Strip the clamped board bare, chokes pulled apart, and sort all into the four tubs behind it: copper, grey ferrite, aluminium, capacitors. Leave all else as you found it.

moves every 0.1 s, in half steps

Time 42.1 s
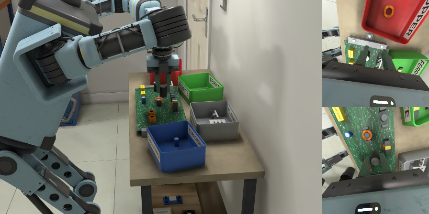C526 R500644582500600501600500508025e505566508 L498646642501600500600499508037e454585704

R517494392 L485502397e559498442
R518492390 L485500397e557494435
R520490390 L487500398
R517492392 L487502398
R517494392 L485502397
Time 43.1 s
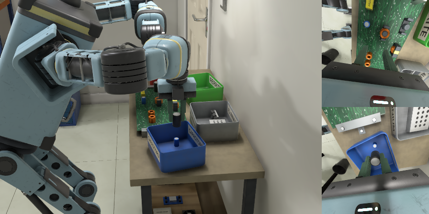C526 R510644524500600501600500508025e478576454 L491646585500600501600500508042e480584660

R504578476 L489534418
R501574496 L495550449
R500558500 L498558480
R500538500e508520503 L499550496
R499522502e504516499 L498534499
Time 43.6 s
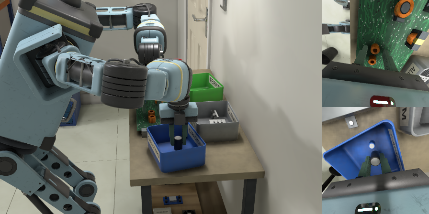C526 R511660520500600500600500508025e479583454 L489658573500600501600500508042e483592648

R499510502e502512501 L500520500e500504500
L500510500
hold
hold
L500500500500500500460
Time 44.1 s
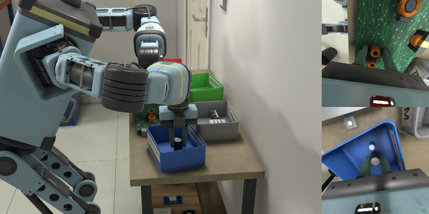C526 R511663520500600500600500508025e479585454 L489662572500600500600500508042e483593647

L500500500500500500460
L500500500500500500460
hold
hold
hold
R500500500500500500510 L502492501
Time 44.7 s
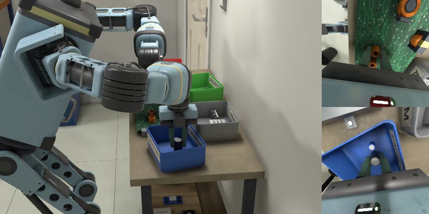C526 R511662520500600500600500508025e479585454 L489662572500600500600500508024e483593647

R500498500500500500509 L502486501
R500484500 L502478501
R500466500 L502466501
R499446504 L499456504
R499434515 L500450511
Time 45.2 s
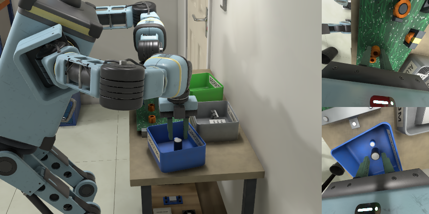C526 R511653521500600500600499508034e478583453 L489654573500600500600500508024e483590648

R495440549 L504448537
R487458585e556462558 L506456568
R484478607e570460578 L508474592
R484492611500500500511e571468589 L508490603
R483498608e565476593 L508500603
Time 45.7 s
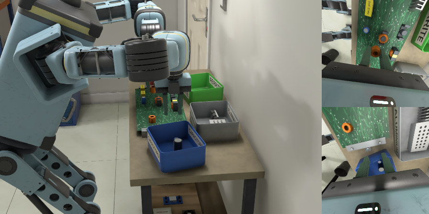C526 R507646546500600500600500508041e492574469 L491646595500600500600500508024e478584667

R484498607e558480601 L509502601
R485500609 L510500603
R484500611 L510500605e450496588
R483498608 L508500603e445494583
R483498608 L509500601
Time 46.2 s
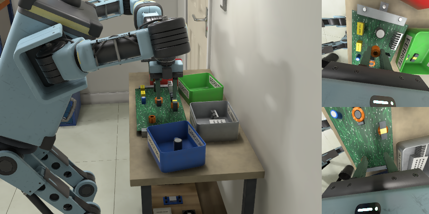C526 R502645576500600500600500508045e505570498 L493647623500600500600500508024e466584692

R483500608 L508502603
R485500609 L508502603
R483500608e503500607 L510500603
R483498608 L510500603
R485498609 L508500603e437502546
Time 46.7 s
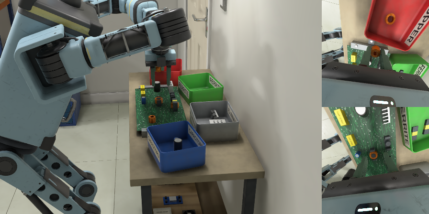C526 R497645606500600500600500508045e507571529 L495647651500600500600500508024e448587709

R484500607 L508500603e440498538
R485510603 L511500601e441500534
R486520595 L510502603
R489540566 L509514601
R496554537 L509524594
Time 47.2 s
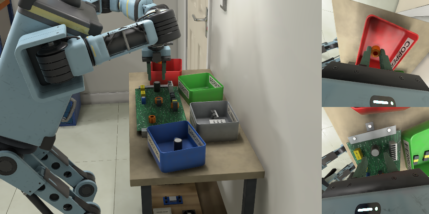C526 R493651629500600500600500508045e501577554 L497649680500600500600500508024e432588718

R499550515 L506546566
R501536503 L504566537
R501522498 L501566515e503516499
R501512498500500500460 L501554504
R500504500500500500460 L500536500
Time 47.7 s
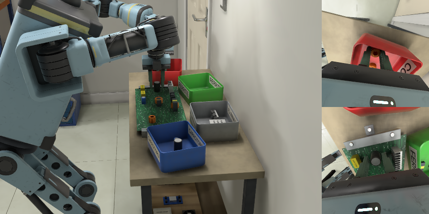C526 R493658630500600500600500508028e500583556 L498664687500600500600500508024e430593719

R500500500500500500465 L499522497
hold
hold
hold
hold
R498492499 L500500500500500500510
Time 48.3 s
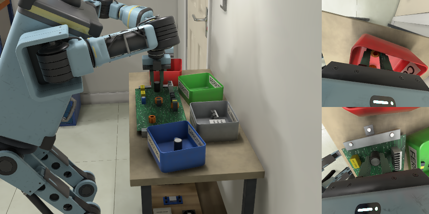C526 R493659630500600500600500508025e500583556 L498666687500600500600500508024e430594719

R498484499 L500498500500500500509
R498476499 L498484499
R499464497 L498468499
R501452485 L499446497
R504456470 L498434493
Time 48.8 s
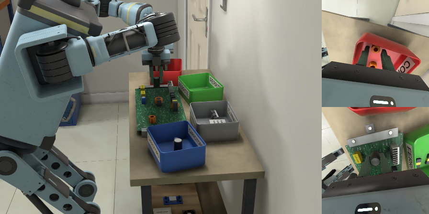C526 R493652629500600500600500508025e501579554 L498659687501600500600499508033e429592719

R508460441 L499434466
R510468412 L496446433e525474490
R511478398e521468405 L494466409
R513486392 L492486397499500502510
R515488393 L492496395
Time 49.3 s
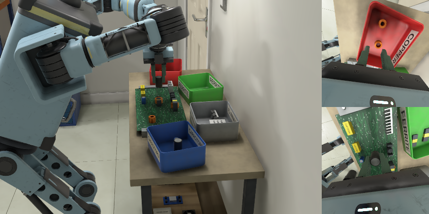C526 R496644606500600500600500508025e506571532 L497647668500600500600500508033e437586716

R513492390 L492502395
R511490390 L493500394
R511490390 L491500393e566492451
R513490392 L492500395
R513490392e473498391 L492500395
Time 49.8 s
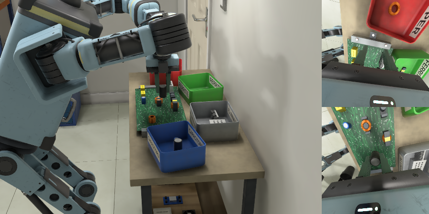C526 R500641576500600500600500508025e505569501 L495647639500600500600500508043e454585704

R513492392e464498392 L492500395
R513490392e456504391 L492500395
R511490391e447508392 L492500397
R511490391 L492500397
R513490392 L492500395
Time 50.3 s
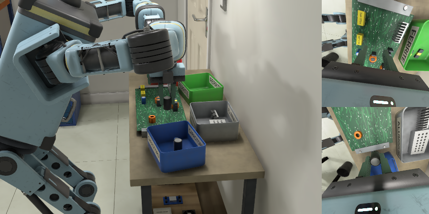C526 R503639546500600501600500508025e492571471 L493647610500600500600500508043e471585684

R513490392 L492500395e543496407
R513492390 L492500395
R512498394 L492500395
R510524406 L492500395
R509552427 L492502397e518502402
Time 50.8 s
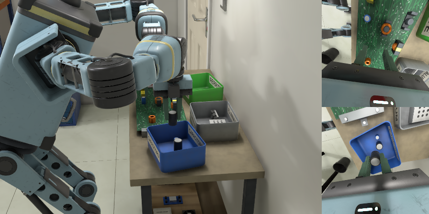C526 R507639517500600500600500508025e472581449 L491647581500600500600500508043e481586657

R504576459 L492514402e511504404
R500586487 L495528413
R500576500 L497546444
R499558502e511506504 L499556474
R499538502 L500548494
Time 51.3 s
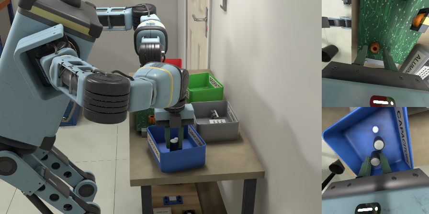C526 R508660512500600500600500509025e470587447 L490657562499600500600501508043e483591638

R502522501 L500536500
R500510500 L500520500
L500510500
L500504500
hold
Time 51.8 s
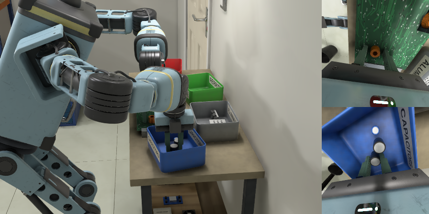C526 R508663512500600500600500508025e471588447 L490662562500600500600500508043e483594637

hold
L500500500501500498460
L500500500501500498460
L500500500500500500464
hold
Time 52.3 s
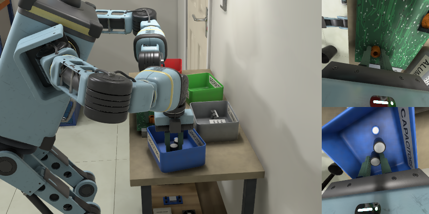C526 R508662512500600500600500508025e471588447 L490662562500600500600500508024e483594637

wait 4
R500500500500500500510 L502492501
R500498500500500500509 L502484501
R500484500 L502476501
R499468502 L502466501
R497448508 L501446503e500464506
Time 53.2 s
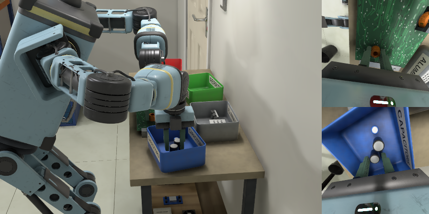C526 R508659512501600500600499508034e470587447 L490658562500600500600500508024e483592638

R496438518 L500448511
R489444549 L508448537
R481462583 L512458568
R477482600e575458565 L514474592
R475496606 L515490603e488490595
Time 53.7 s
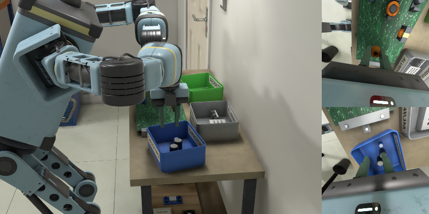C526 R504647528500600500600500508034e480579456 L492647576501600500600499508024e482585652

R476500604 L517498603e481494595
R474502603 L517500602e476496593
R474504603 L517504603e470500591
R475502606 L517500603
R476502604 L517500603
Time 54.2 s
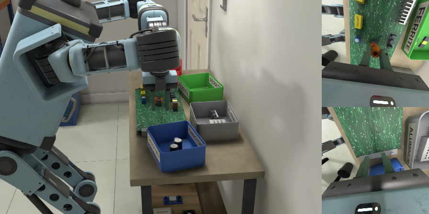C526 R497647557500600499600500508034e499572483 L496646604500600500600500508024e474585677

R474502603 L517502603
R474500603 L517500603
R476500604 L517500602e451498567
R476502604 L517500602e448494562
R475502601 L517500602
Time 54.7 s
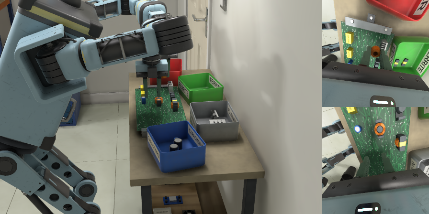C526 R490648582500600499600500508034e507572514 L500647630500600500600500508024e461585698

R476502604 L518500604
R476502604e492506606 L517502603
R474500603e485504603 L517502603
R474502603e477506600 L517500603
R475514600 L517502603502500501500
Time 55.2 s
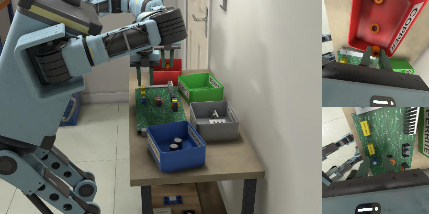C526 R482649614500600499600500508034e504574543 L505647661500600500600500508024e446587710

R479524590 L519500602
R487540561 L518508600
R493554532 L515524595e473508516
R498548512 L512548568e484512509
R502534501 L508564537
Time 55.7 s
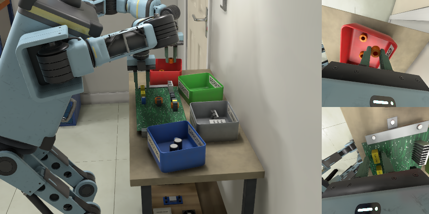C526 R478659628500600499600500508034e499582558 L509653686500600500600500508024e438590715

R501520498 L501566515
R501512498501500498466 L499556504
L500536500
L501520498
L501510498
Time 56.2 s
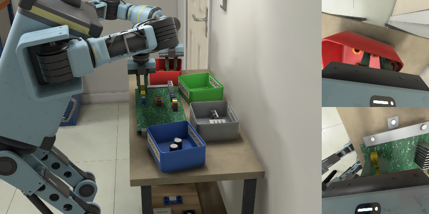C526 R479662628501600500600499508016e499584558 L509666688500600500600500508024e439595715

hold
hold
hold
R498492499 L498498499500500500510
R498484499 L498496499500500500509
R498476499 L500484500
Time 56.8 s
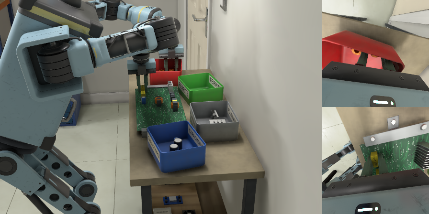C526 R479662628501600500600499508016e499584558 L509666688500600500600500508033e439595715

R498464499 L501468498
R501458492 L499448496
R505450480 L498434489e497468501
R514452450 L492438457
R518462419 L487452423
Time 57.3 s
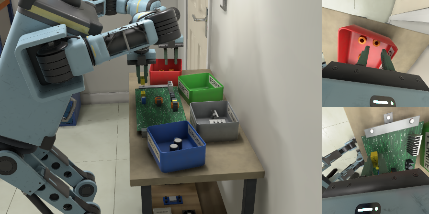C526 R479650623501600500600499508016e501576551 L508652684500600500600500508033e438589715

R523476400 L486470402
R523486392499500502500 L484484395500500500515
R523492392e516482393 L482494394e544490471
R523492393e508484394 L483496397
R523492392e501490390 L483494397
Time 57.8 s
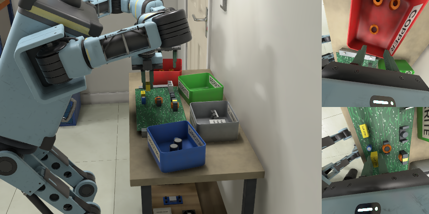C526 R486646595500600500600500508016e507571523 L504648656500600501600499508048e449586709

R524492390e492490385 L482494394
R522494391 L482496396
R523490392 L483492397
R523492392 L482494396
R523490393 L482494396e554494432
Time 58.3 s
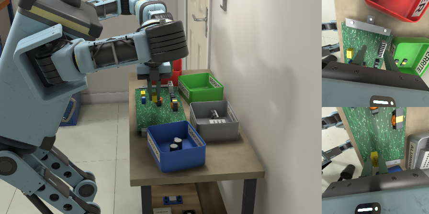C526 R493643565500600501600500508016e502571490 L500646627500600501600500508048e463585695

R523490393e446508388 L482496394e551488429
R523492392e436512393 L483500397
R523492392e428516398 L485514404
R522494391 L487534417
R523490393 L492550451
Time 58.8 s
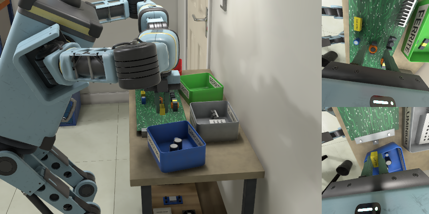C526 R500641535500600501600500509016e484576460 L496649600500600501600500508048e476586674

R523492393 L496562482
R523494393 L499552497
R524502396 L500536500
R521530412 L500520500
R516560431 L500510500498500499460
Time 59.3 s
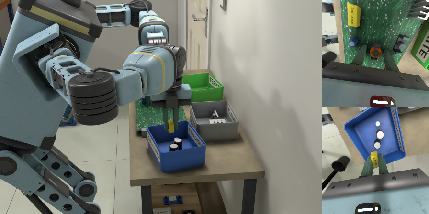C526 R506643507500600501600500508016e462587443 L495661598500600501600500508048e477593671

R509580463 L499504502500500500460
R502588488 L499502502500500500460
R500576500
R499558502500500500500 L499500502
R499538502 L499496502
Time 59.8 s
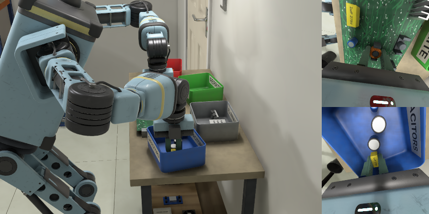C526 R507663502500600500600500508016e461591442 L495661598500600500600500508028e477593671

R499524502e508496501 L499490502
R500510500 L499480502
L499470502
L500470500500500500500
hold
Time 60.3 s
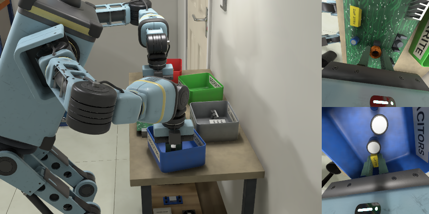C526 R507666502500600500600500509016e462591443 L495657598501600500600499508028e477591672

L500500500
hold
R498500499500500500510 L500498500
R498500499500500500509 L500488500e500486500
R500498500 L500474500
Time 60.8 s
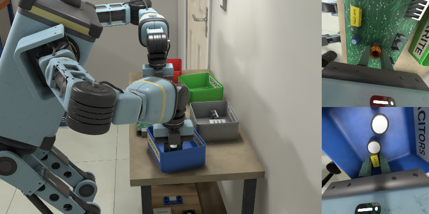C526 R507666502500600500600500508025e462591443 L495656598500600500600500508028e477590672

R502484501 L501458504
R500468500 L504446514
R499446502 L509444541
R500428506 L512452568
R496424528 L514468586e460480571
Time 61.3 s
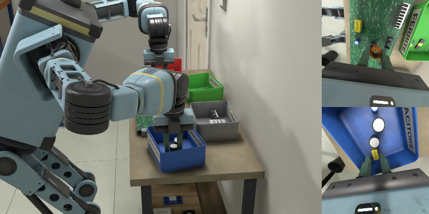C526 R507655502500600500600500509025e460590442 L497643606500600500600500508028e473584680

R490430554 L517478595
R482456581 L519484598
R476486598500500500510 L518488600
R476498604e583466559 L519486598
R475502606e585462570 L517486597
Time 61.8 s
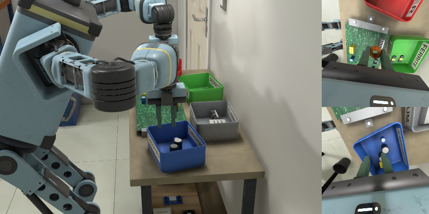C526 R502645524501600500600500509035e476581452 L501638633500600500600500508028e460582698

R475502606e585466583 L517486597e451494548
R475502606e581472594 L519488598
R477502607e575474601 L518504593
R475504606e567482604 L515528584
R476504604e557486609 L509560552
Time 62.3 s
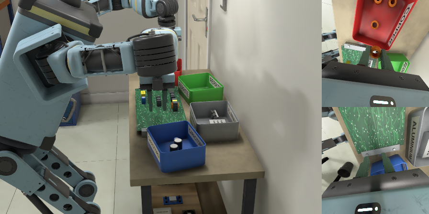C526 R494646553500600499600500509035e498573479 L505639659500600499600500508028e447584709

R476502604e548490610 L503586520
R476502604e538492613 L501594504
R475502606e530496614 L500584500
R475504606e521502615 L498570499
R475502606e511500614 L500552500
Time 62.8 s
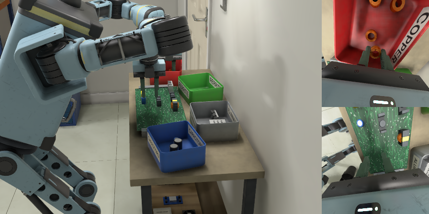C526 R487647582500600499600500508035e507571511 L506661662500600500600500508028e447593710

R476504604e504506609 L500536500
R477506602e496506602 L499520497
R478516598 L501508498
R478530588
R488542559
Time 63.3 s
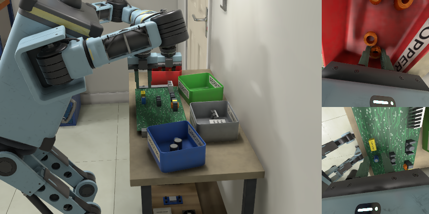C526 R480650610500600499600500508035e505575540 L506667662500600500600500508028e448596710

R494558528
R499552508
R499536502
R500520500
R500510500
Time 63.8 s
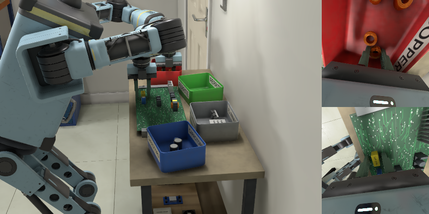C526 R479661613500600500600500508035e505582545 L506667662500600500600500508028e448596710

hold
hold
R500500500500500500466
hold
hold
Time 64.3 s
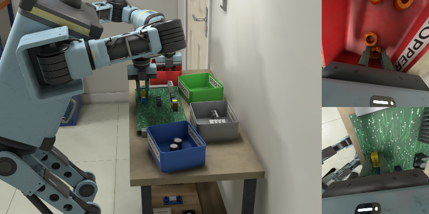C526 R480662614500600500600500508016e505582545 L506667662500600500600500508028e448596710

hold
hold
hold
R498492499 L500500500500500500510
R498486499 L500498500500500500509
R498478499 L500484500
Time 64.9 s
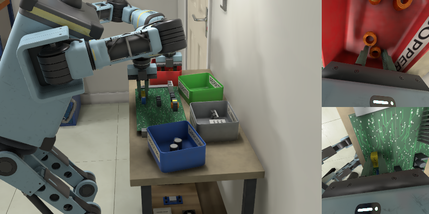C526 R480662614500600500600500508016e505582545 L506666662500600500600500508037e448596710

R499466497 L498468499
R500452494 L498448499
R504448489 L501432498
R511446464 L503416492e501456498
R516452431 L501412479
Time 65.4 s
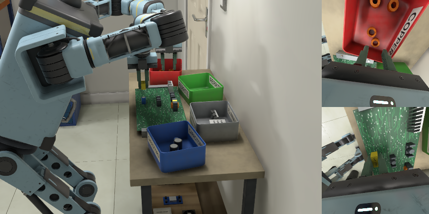C526 R480650610500600500600500508016e505575539 L506651661500600500600500508037e447589710

R519464411 L502434446
R520478401e506478398 L505464415
R523482398e500482392 L506484400
R521484397e492486391 L506494398500500500497
R521486399 L504500398
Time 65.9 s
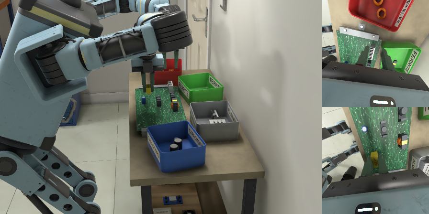C526 R487642580500600500600500509016e506569511 L508641636500600500600500508034e459584699

R521484399 L504500398e556496431
R523482398 L504500398e551490429
R521484397 L504502398
R521486399 L504502398
R521484399 L504500398
